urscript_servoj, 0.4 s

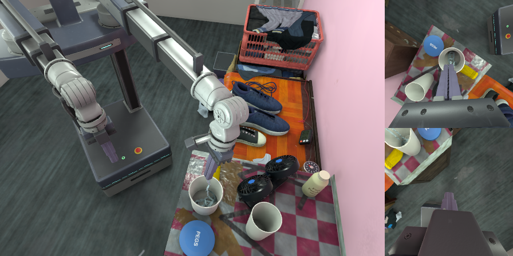R joints -10 63 45 -2 -78 10, 601 -78 293, 21 0 -98, 0 -100 0, 0. L joints 2 170 169 13 -88 81, 800 137 293, 4 -22 -97, -99 11 -7, 1. Torso joints 616. Camera 1034 -57 912, -52 31 -80, 53 85 -1
servoj([-0.1793, 0.063, 0.045, -0.0348, -1.3603, 0.1796]) # right
rq_move(255) # right
servoj([0.0269, 0.170, 0.169, 0.2254, -1.5329, 1.4222]) # left
rq_move(253) # left
set_torso([0.616])

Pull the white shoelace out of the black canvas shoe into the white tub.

rq_move(254) # right
servoj([-0.0425, 0.175, 0.175, 0.0172, -1.5697, 1.4951]) # left
rq_move(254) # left
